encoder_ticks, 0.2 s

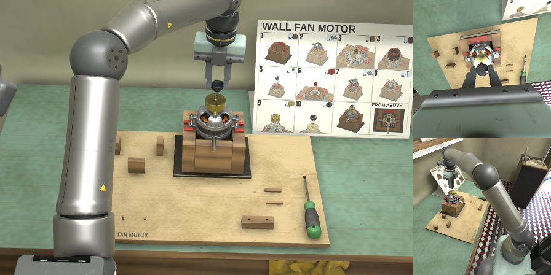R joints -3 38 -47 72 27 81 -38, 576 -239 251, 0 0 -100, -7 -100 0, 28. Torso joints 467. Base. Camera -701 -164 1191, 76 -3 -65, -1 -100 4
2012,2481,1517,2871,2356,2968,1621,28,467,0,0,2048

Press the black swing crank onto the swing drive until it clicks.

2006,2479,1515,2887,2356,2957,1629,0,467,0,0,2048
